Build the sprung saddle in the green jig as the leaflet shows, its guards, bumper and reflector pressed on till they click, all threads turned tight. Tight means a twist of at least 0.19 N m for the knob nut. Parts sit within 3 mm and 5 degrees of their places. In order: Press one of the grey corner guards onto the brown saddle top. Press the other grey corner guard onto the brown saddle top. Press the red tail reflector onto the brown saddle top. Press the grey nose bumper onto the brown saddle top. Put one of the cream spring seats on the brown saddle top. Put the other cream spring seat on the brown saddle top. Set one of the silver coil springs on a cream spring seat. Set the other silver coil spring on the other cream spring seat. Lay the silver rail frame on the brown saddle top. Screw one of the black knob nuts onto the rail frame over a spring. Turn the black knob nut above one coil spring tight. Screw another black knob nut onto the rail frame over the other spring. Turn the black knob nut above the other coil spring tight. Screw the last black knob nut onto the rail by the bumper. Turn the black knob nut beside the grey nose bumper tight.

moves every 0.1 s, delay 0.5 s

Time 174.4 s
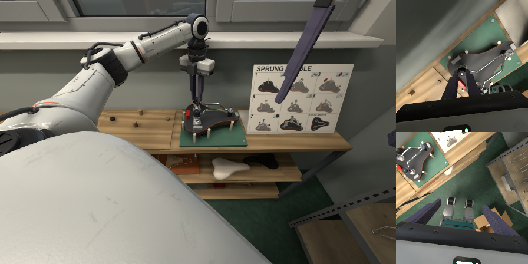C546 R544530287500600500575500433128e576477221 L495584382499600500574501433022e433533342

L500499499499511500500
hold
hold
hold
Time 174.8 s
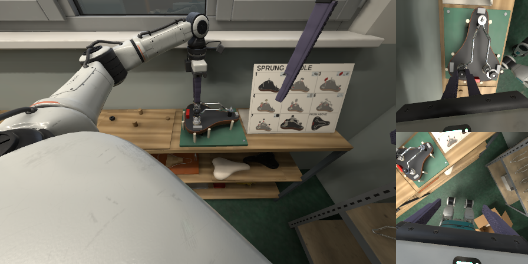C546 R544530287500600500575500433128e576477221 L494583382499600501501501400022e433533342

L500501500500496500500
L500501500500478500500e500497500
L500500500500459500500
L500499501500451500500
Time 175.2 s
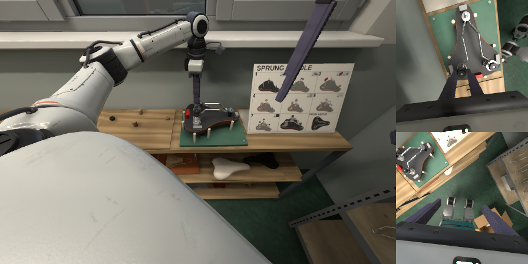C546 R544530287500600500575500433128e576477221 L494583382499600500492500400030e433533342

L500500501500449500500
L500501500500449500500
L500500499500449500500e500497500
L500500500500449501500
